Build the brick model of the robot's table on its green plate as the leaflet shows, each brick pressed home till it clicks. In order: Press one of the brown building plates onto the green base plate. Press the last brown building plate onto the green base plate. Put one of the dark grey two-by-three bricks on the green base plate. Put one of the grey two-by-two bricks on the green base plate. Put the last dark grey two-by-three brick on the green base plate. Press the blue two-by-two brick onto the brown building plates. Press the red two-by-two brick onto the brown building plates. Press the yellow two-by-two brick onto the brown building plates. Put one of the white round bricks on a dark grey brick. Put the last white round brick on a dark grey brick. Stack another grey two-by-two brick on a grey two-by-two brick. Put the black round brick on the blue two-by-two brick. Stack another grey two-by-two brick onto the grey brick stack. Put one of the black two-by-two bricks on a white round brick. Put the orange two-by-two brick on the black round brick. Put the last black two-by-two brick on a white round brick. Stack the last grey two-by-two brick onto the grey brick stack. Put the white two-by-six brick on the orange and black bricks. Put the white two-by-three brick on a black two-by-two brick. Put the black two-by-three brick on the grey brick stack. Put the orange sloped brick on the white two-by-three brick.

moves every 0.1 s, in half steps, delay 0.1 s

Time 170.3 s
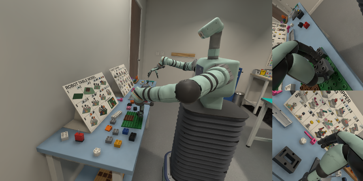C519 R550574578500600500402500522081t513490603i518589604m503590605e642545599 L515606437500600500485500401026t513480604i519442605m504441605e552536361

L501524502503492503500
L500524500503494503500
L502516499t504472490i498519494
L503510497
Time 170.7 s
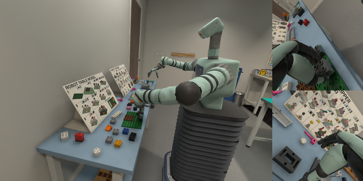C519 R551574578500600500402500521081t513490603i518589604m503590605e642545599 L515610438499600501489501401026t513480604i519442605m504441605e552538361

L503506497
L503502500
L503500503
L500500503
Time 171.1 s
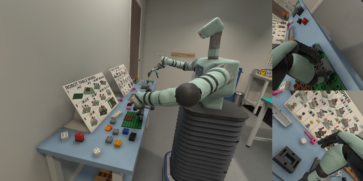C519 R551573578500600500402500522081t513490603i518589604m503590605e642545599 L515612437499600501489501401026t513480604i519442605m504441605e552540361

L498498501
L499498498
L502500496
L503504497
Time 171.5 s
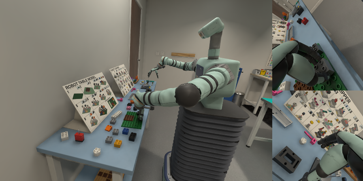C519 R551573578500600500402500521081t513490603i518589604m503590605e642545599 L515612438499600501489501401026t514480604i519442605m504441605e552540362

L503510500
L502514499
L502516499
hold
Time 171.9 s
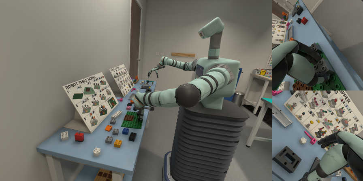C519 R551573578500600500402500521081t513490603i518589604m503590605e642545599 L515613438498600501489501401026t513480604i519442605m504441604e552541362

hold
L502504499
L502498499
L502498499
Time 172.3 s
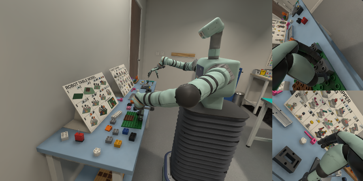C519 R551574578500600500402500521081t513490603i518589604m503590605e641545599 L515613438499600501489501401026t513480604i519443605m504442604e552541362

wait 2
Lt502485496i499510497m500505499
Lt501500500i500501500m500501500
Lt500501500i500499500m500499500
Lt500501500i500498500m500498500
Lt500501500i500498500m500498500
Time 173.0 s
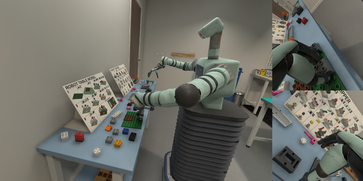C519 R551574578500600500402500522081t513490603i518589604m503590605e642545599 L515613438499600501489501401030t514483605i519441605m504440605e552541362

Lt500502500i500497500m500497500
Lt500509500i500492500m500492500
Lt500508500i499492500
Lt499505500
Lm499498500
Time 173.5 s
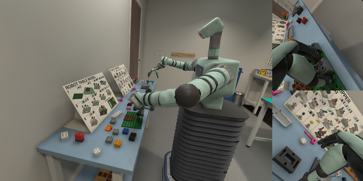C519 R551573578500600500402500522081t513490603i518589604m503590605e642545599 L515613438499600501489501401043t513489605i519434605m504433605e552541362

hold
hold
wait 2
L502488499
L502474499
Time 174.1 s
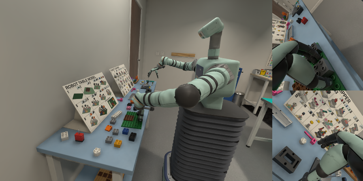C519 R551574578500600500402500522081t513490603i518589604m503590605e642545599 L515613438499600501489501401047t513491605i518431605m503431605e552541362

L502464499500494500500
L500462497500486503500
L499464493500478506500
L497466490500470506500
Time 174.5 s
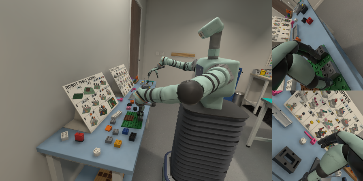C519 R551574578500600500402500521081t513490603i518589604m503590605e642545599 L515606437497600501496501400047t513491605i518431605m503431605e553536360

L497466490500466506500e511458485
L497466490500466506500
L497466490500466506500
L497468490500466506500
